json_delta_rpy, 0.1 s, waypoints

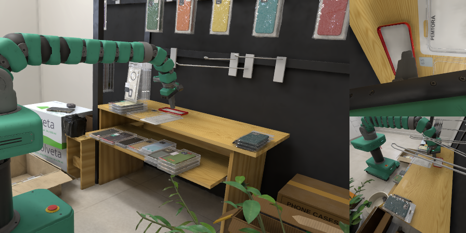R 889 -33 544, 37 3 -93, -93 -8 -37, 0. Camera -264 -962 854, 76 60 -24, 63 -77 8

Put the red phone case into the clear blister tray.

{"arm": {"position": {"x": -2.7, "y": 1.2, "z": -6.4}, "rotation": {"roll": 0.0, "pitch": 0.6, "yaw": -1.0}, "grip": 0.13}}
